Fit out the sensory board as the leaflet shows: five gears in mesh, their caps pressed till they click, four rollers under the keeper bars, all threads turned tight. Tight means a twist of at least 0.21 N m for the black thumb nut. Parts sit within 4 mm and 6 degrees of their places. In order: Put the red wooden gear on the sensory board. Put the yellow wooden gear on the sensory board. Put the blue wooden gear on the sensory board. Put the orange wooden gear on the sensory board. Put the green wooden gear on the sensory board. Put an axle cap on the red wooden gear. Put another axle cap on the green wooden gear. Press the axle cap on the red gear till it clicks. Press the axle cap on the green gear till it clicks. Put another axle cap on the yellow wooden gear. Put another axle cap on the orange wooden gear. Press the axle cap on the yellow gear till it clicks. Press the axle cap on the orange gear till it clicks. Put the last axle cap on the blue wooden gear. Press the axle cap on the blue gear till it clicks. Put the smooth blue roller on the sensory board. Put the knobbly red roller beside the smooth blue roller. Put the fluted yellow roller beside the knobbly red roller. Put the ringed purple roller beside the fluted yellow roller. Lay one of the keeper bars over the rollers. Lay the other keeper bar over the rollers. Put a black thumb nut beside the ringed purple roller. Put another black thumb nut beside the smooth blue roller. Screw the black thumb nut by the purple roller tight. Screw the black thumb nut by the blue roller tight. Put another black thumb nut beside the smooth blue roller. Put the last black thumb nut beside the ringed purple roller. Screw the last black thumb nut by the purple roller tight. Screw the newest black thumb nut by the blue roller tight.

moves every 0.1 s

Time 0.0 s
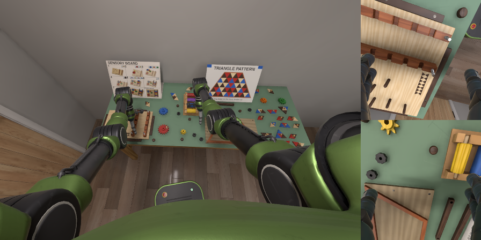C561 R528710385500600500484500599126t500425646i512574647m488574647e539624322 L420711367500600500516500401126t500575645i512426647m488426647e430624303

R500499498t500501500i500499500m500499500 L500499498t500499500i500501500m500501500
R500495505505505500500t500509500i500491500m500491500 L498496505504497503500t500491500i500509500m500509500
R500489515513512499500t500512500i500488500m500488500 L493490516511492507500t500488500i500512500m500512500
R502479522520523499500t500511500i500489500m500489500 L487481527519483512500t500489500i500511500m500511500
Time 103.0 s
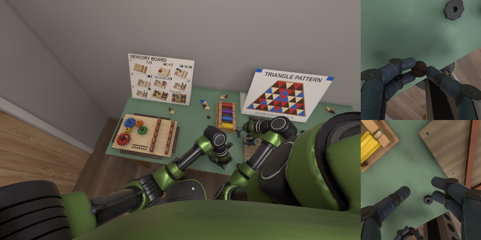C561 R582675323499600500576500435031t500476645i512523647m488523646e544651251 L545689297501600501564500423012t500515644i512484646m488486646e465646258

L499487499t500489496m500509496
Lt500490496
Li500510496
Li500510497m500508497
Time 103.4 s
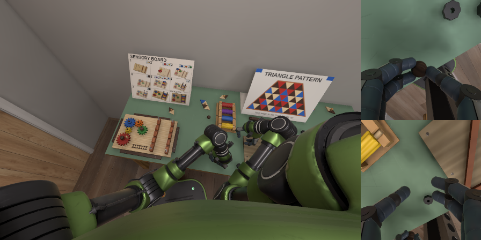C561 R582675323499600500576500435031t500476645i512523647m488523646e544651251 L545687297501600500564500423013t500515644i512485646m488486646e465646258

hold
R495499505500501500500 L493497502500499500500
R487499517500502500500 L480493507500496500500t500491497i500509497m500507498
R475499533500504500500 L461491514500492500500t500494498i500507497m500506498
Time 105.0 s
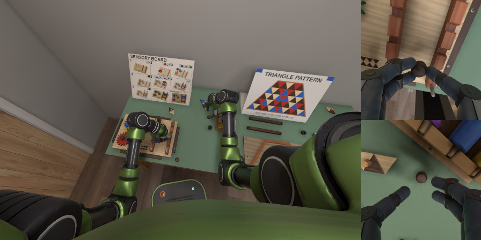C561 R546689374500600499554499416031t500476645i512523647m488523646e550650275 L467683326501600499600499503013t500515644i512484646m488486646e441651243

L423500529501472502500
L423500529501474502500
L422500529500476502500
R500499499 L423501529500479501500
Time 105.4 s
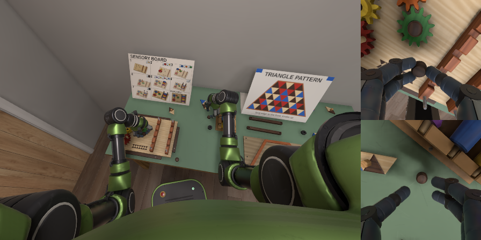C561 R546689374500600500554500416031t500476645i512523647m488523646e550650275 L442683336501600500595499532013t500515644i512484646m488486646e439651247

L425502528500481501500
L432503525500486501500
L443505521
L460505515
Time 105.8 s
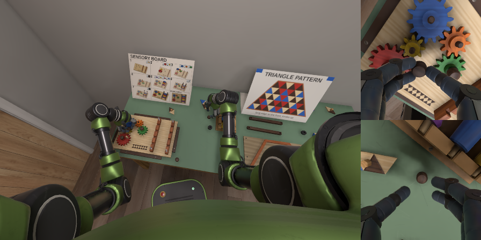C561 R546689374500600500554500416031t500476645i512523647m488523646e551650275 L420685344501600499589500546013t500515644i512484646m488486646e434649257

L478504508501499501500
hold
hold
hold
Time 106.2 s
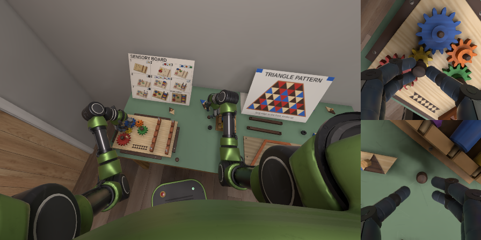C561 R546689374500600500554500416031t500476645i512523647m488523646e551650274 L416686346500600500588500547013t500515644i512484646m488486646e432649259

hold
hold
hold
L501499500
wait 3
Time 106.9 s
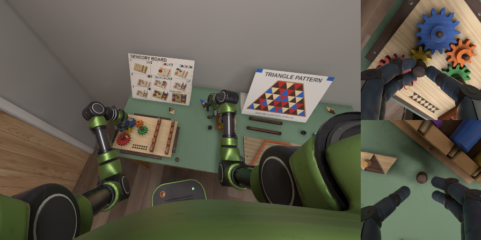C561 R546689374500600500554500416031t500476645i512523647m488523646e551650275 L416686346500600500588500547013t500515644i512484646m488486646e432649260

L501504500499500502500
L501508500498500503500
L501509500
L501508499
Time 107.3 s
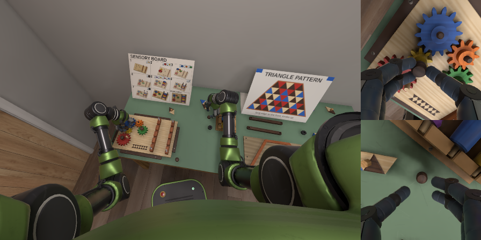C561 R546689374500600500554500416031t500476645i512523647m488523646e551650275 L416688346498600498588503547013t500515644i512484646m488486646e433649260

L500508499
L500507499
L500505499
hold
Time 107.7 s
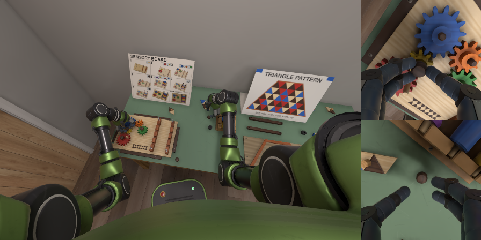C561 R546689374500600500554500416031t500476645i512523647m488523646e551650275 L416690346497600498588503547013t500515644i512484646m488486646e433649260

hold
hold
R500512499 Lt500495498i500505498m500504498
R500523499 Lt500501500i500501500m500501500
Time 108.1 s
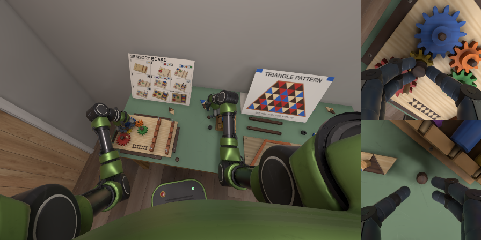C561 R546691374500600500554500416031t500476645i512523647m488523646e551650275 L416690346497600498588503547013t500515644i512484646m488485646e433649259

R500530499501500501500 Lt500502500i500498500m500498500
R500528499t500504500i500495500m500496500 Lt500503500i500497500m500497500
R500522499t500505500m500495500 Lt500503500i500496500m500496500
R500516499t500505500i500495500
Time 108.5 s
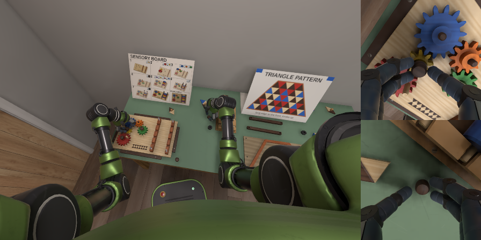C561 R546700374499600500554501416024t500479645i512520647m488520646e551650273 L416691346497600498588503547020t500519645i512481646m488482646e433649259

Rt500505500i500495500m500495500 Lm500497500
Rt500505500i500495500m500495500 Lt500502500
Rt500505498i500496499m500497499 L500497499501500499500m500498500
Rt500513495i500489497m500490497 L499494500502500498500t500502501
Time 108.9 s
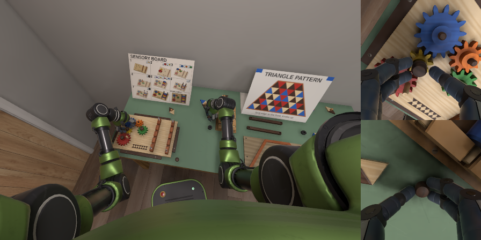C561 R546701374499600500554501416016t500484645i512516646m488516646e551650273 L416690346498600499588502547024t500521645i512480646m488480646e433649260

Rt500515493i500487495m500488495 L499489500
Rt500513495i500488496m500489496 L500486500501500498500i500499501
R500496499 L501486500
R500490499t500511496 L501489500t500496500i500503500m500503500
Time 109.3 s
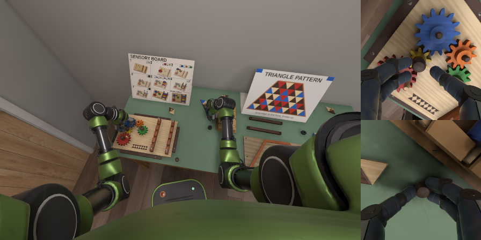C561 R546701374499600500554501416013t500485644i512515646m488516646e551650273 L416686347500600500588500547026t500522646i512479647m488479646e432649260

R500479499 L500492499t500495500i500505500m500504501
R500469499i500490497 L500494499t500495500i500506500
R500464499 L500497499t500495500i500505500m500504500
R500465499t500510496 L500500499t500495500i500505500m500506500
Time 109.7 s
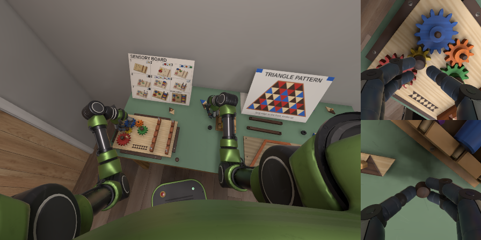C561 R546691374499600501554501416013t500485644i512515646m488516646e551650273 L416685347500600500588500547014t500516646i512485647m488484647e432648260

R500475499 L500503499t500495500i500506500m500506500
Rm500491497 L500504499t500495500i500505500m500505500
Ri500491497 L500506499t500495500i500506500m500506500
L500508499t500495500i500506500m500506500
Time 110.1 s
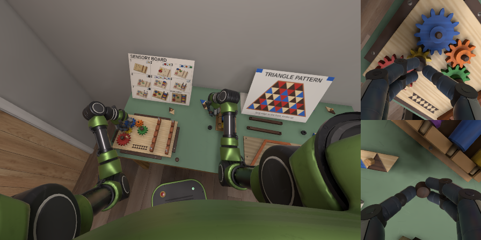C561 R546687374499600501554501416013t500485644i512515646m488516646e551650274 L416686346500600500588500547002t500510646i512491647m488490647e432649260

L500510499t500495500i500506500m500506500
Rt500509497 L501512499t500498499i500502499m500502499
Lt500496498i500504498m500504498
L502511500i500503498
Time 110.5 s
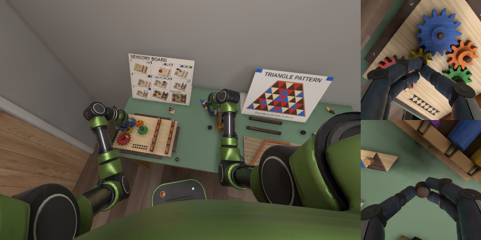C561 R545686375499600501554501416013t500485644i512515646m488515646e550650276 L416687348499600501588500547000t500507645i512493646m488492646e432649261

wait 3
Rt500508497i500492497m500492497
hold
R500500501
hold
hold
R487496506500497500500 L501497500
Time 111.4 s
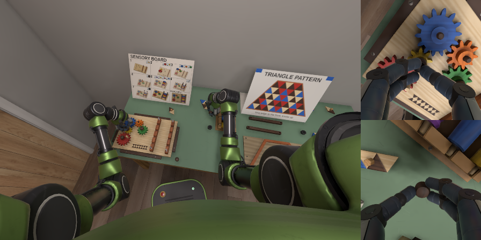C561 R545687375499600501554501416014t500485645i512515646m488515646e550650276 L416687347499600500588500547000t500507645i512492646m488491646e432649261

R472492511500494500500 L500484500500497499500
R452491517500489500500 L495474502500482500500
R438492518500486500500 L489470504500465500500
R428495515500484500500 L484476504500451500500t500503500i500497500m500497500
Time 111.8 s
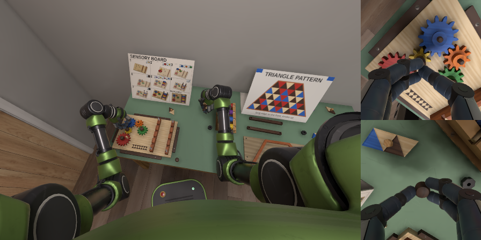C561 R533684379499600500562500422014t500485645i512515646m488515646e548648280 L415681347500600499579501561000t500505644i512495645m488494646e432649259

R423496512500483500500 L482483506501446500500t500511501i500490501m500490501
R420498509500483500500 L480491507501445500500t500517501i500485501m500485501
R419499505500483500500 L479496509501446500500i500486501m500487501
R419500500500483501500 L476498510501449500500
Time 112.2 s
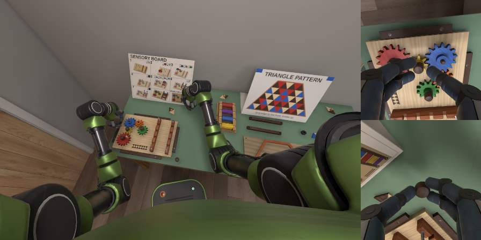C561 R506684383500600500576500435014t500485645i512515646m488515646e541645290 L408677350500600499527501596019t500519645i512483646m488482646e433649258

R420500495500484501500 L475499510501456501500m500496500
R421499490500484501500 L482498507501471501500
R421499486500484501500 L491499503500485501500
R422499481500484501500
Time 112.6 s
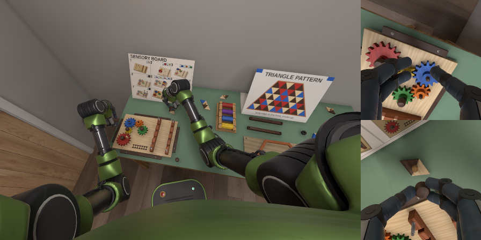C561 R479684380500600499587499451014t500485645i512515646m488515646e531641295 L402676353500600500488500599027t500522645i512478646m488479646e433649259

R423499477500485501500
R424499473501485501500
R426500469501485500500
R429500466500485500500
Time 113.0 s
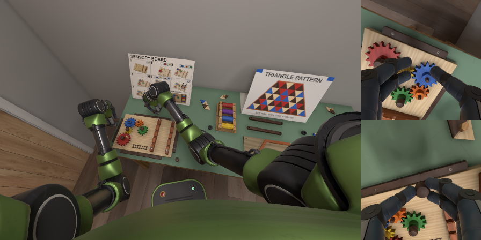C561 R453684372500600500595499468014t500485645i512515646m488515646e520637297 L401677353500600500486500599027t500522645i512478646m488479646e433649259

R435501465500486500500
R447503469500489501500
R462506475500492501500
R479505485
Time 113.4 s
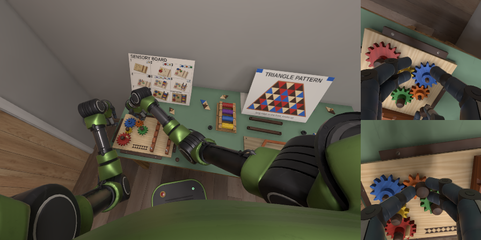C561 R433685362501600500598499481014t500485645i512515646m488515646e511633297 L402677353500600500487500599027t500522645i512478646m488479646e434649259

R491502493500498501500
R498500497
hold
hold
hold
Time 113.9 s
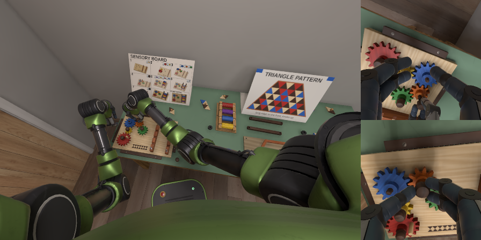C561 R430686360500600500599500483014t500485645i512515646m488515646e510632297 L402677353500600500487500599027t500522645i512478646m488479646e433649259

hold
hold
R503498499
hold
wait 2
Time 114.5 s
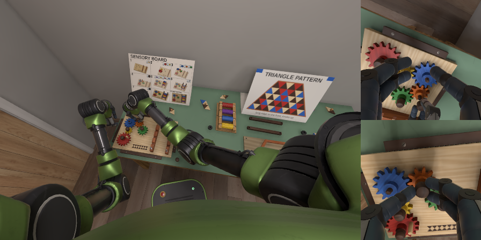C561 R431686360500600500599500483014t500485645i512515646m488515646e510633296 L402677353500600500487500599027t500522645i512478646m488479646e433649259

hold
R500502497500500498500
R499504495500500496500
R499505495
R500504497
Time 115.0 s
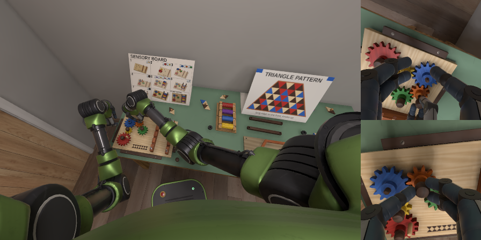C561 R431687359503600500598496483014t500485645i512515646m488515646e509632296 L402677353500600500487500599027t500522645i512478646m488479646e433649259

R501505498
R501506499 L502498499
R501507499
R501506499
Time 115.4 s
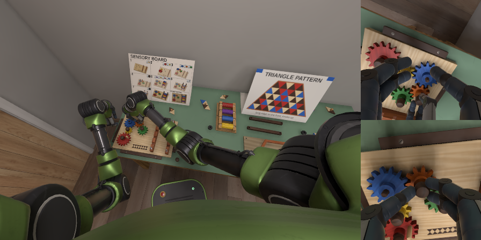C561 R430689359504600500598496483014t500485645i512515646m488515646e509632296 L402676353500600500487500599027t500522645i512478646m488479646e433649259

R501505499i500491496
hold
hold
hold
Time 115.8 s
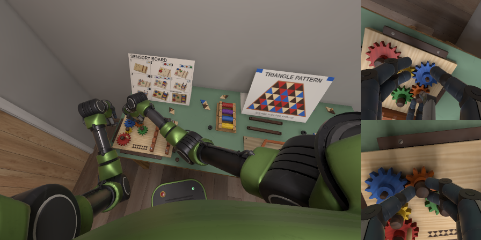C561 R430690359504600500598496483013t500485645i512515646m488515646e508632296 L402676353500600500487500599027t500522645i512478646m488479646e433649259

Rt500504499i500495499m500496499
Rt500501500i500500501m500500501
Rt500499500i500502500m500502500
Rt500497500i500503500m500503500
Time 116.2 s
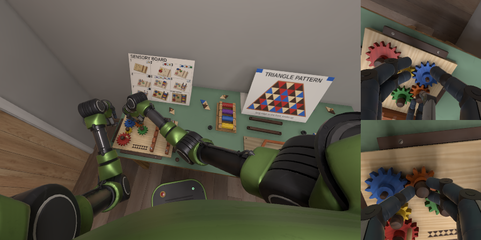C561 R430691359504600500598496483016t500483645i512516647m488517646e508632296 L402676353500600500487500599027t500522645i512478646m488479646e433649259

Rt500496499i500503499m500503499
Rt500497500 L501499499
Ri500502500m500502500
Rt500498501i500502501m500502501
R502497499500500501500i500502501
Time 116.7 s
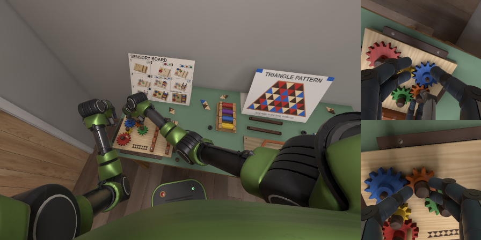C561 R430691359504600500598496483024t500479645i512520646m488520646e509632296 L402676353500600500487500599027t500522645i512478646m488479646e434649259

R502495499500500503500
R502491499500500504500t500499500i500501500m500501500
R501487500t500499500
R500485500
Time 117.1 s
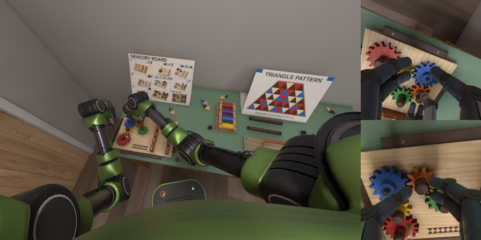C561 R431688359500600500599500483026t500478645i512521647m488521647e510633296 L402676353500600500487500599027t500522645i512478646m488479646e433649259

R500487499
R501490499t500504500i500495500m500495500
R501493499
Rt500504500i500495500m500495500
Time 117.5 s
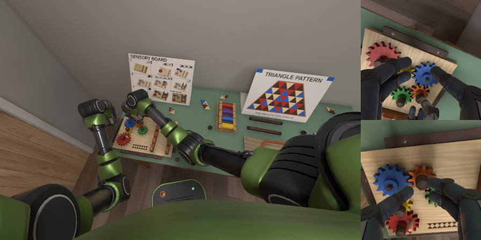C561 R430685359500600500599500483019t500481645i512517647m488517647e510633296 L402676353500600500487500599027t500522645i512478646m488479646e434649259

R501499499t500504500i500495500m500495500
R501501499t500504500i500495500m500495500
R501503499t500504500i500495500m500495500
R501505499t500504500i500495500m500495500
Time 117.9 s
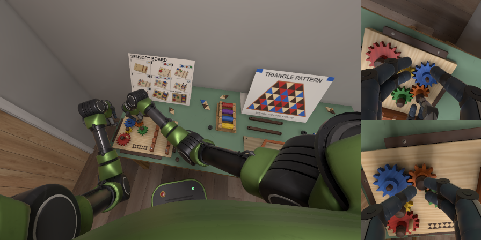C561 R430685359500600500599500483010t500486645i512512647m488512647e510633296 L402676353500600500487500599027t500522645i512478646m488479646e433649259

R501507499t500504500i500495500m500495500
R501509499t500504500i500495500m500495500
R501510499t500505500i500494500m500495500
R501511499t500505500m500495500
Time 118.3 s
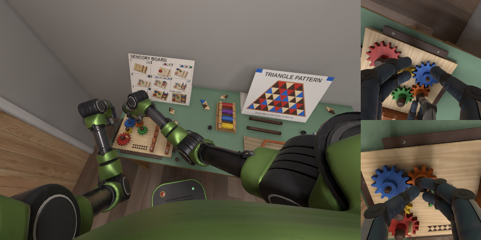C561 R430687360500600500599500483001t500491645i512508647m488508647e509633297 L401676353500600500487500599027t500522645i512478646m488479646e433649259

Rt500505500
Rt500502499i500497499m500497499
Rt500505498i500495498m500494498
hold
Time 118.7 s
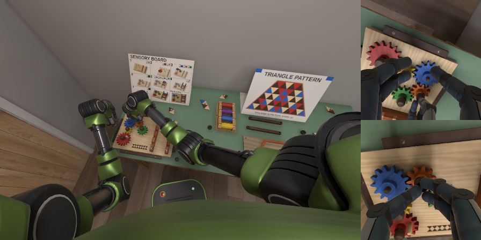C561 R430687360500600500599499483000t500493645i512508646m488508647e509633297 L401676353500600500487500599027t500522645i512478646m488479646e433649260

Rt500504498m500494498
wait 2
R500510499 L499500501
L498501501
hold
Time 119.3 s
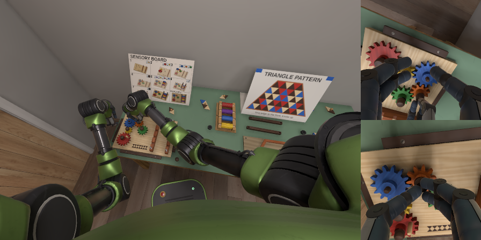C561 R430687360501600500599499483000t500493645i512508646m488508647e509633297 L401676354500600500487500599027t500522645i512478646m488479646e433649260

hold
hold
R500496499
R504483496500498501500
R519474482500494501500
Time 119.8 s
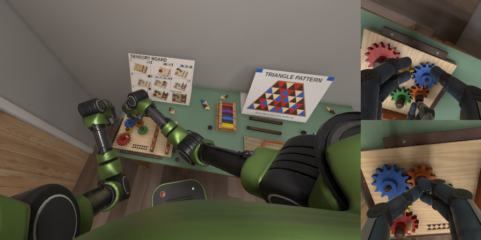C561 R431684359500600499599500484000t500495644i512504646m488504646e510633296 L401677353500600500487500599027t500522645i512478646m488479646e433649259

R537470466501488501500
R553478451500482500500t500497500i500503500m500503500
R560486445500478500500t500488501i500512501m500512501
R562494443499474500500t500482501i500515501m500518501
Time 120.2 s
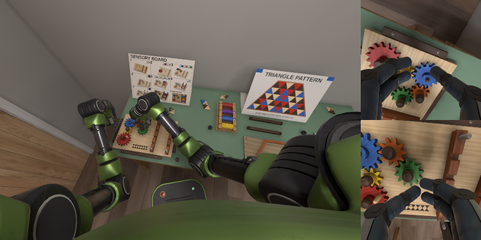C561 R447677344499600501600501504004t500488645i512510646m488510646e522642286 L401676353500600500487500599027t500522645i512478646m488479646e433649259

R562498444499472499500t500484501i500517501m500517501
R561500445499471499500
R561501444499471499500m500505500
R562503443499471499500
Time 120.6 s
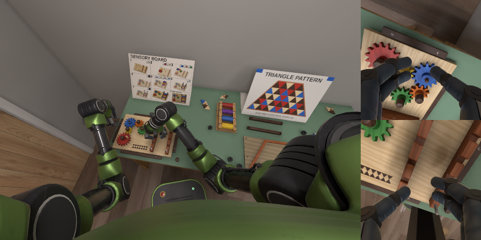C561 R468677325499600500593501536031t500476645i512523647m488523647e537649272 L401677353500600500487500599027t500522645i512478646m488479646e433649259

R562505443499473499500
R559511446499476499500
R554518451499480499500
R543525461499486499500
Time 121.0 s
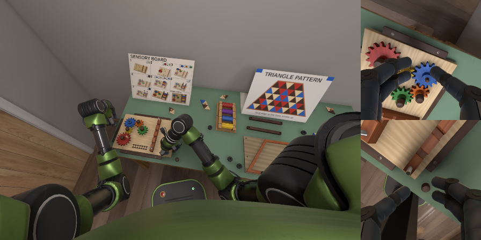C561 R487682308500600500580500560031t500476645i512524647m488523647e551651256 L401677353500600500487500599027t500522645i512478646m488479646e433649260

R530528472500491499500
R517522484500496500500
hold
hold
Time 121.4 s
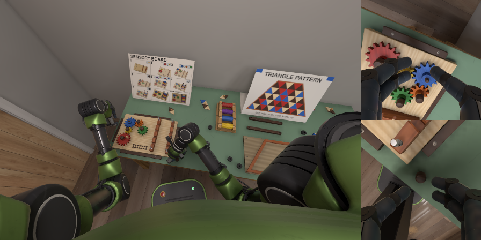C561 R492688303500600500577500564031t500476645i512524647m488523647e558650247 L401677353500600500487500599027t500522645i512478646m488479646e433649260

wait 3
R500500499
L501499498
hold
R500500499
L501499499
hold
hold
R500512498
